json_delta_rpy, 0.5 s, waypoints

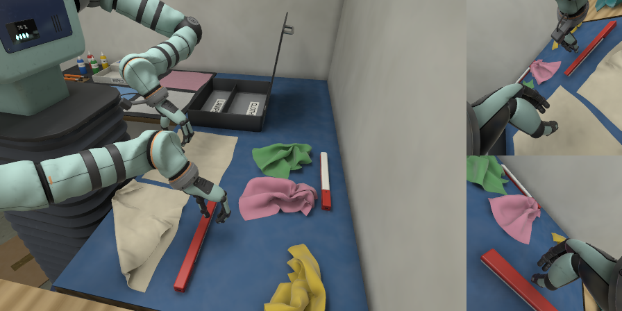R 507 -120 50, 0 0 -100, 100 3 0, 16, tips 13 25 105, 17 53 106, 3 53 106. L 346 55 119, -7 0 -100, -100 -1 7, 26, tips 13 -20 104, 18 -59 105, 4 -59 105. Base. Camera 662 -528 527, -21 79 -58, 97 25 0

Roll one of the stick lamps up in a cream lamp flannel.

{"right": {"position": {"x": -29.7, "y": -51.9, "z": 4.3}, "grip": 0.23, "thumb": {"thumb_x": 0.3, "thumb_y": -0.2, "thumb_z": -0.1}, "index": {"index_x": 0.0, "index_y": 1.4, "index_z": 0.0}, "middle": {"middle_x": 0.0, "middle_y": 1.4, "middle_z": 0.0}}, "left": {"position": {"x": 19.1, "y": -45.5, "z": -17.8}, "rotation": {"roll": -0.1, "pitch": -2.8, "yaw": 0.6}, "grip": 0.33, "thumb": {"thumb_x": 0.1, "thumb_y": 0.1, "thumb_z": 0.0}, "index": {"index_x": 0.0, "index_y": -0.1, "index_z": 0.0}, "middle": {"middle_x": 0.0, "middle_y": -0.9, "middle_z": 0.0}}}
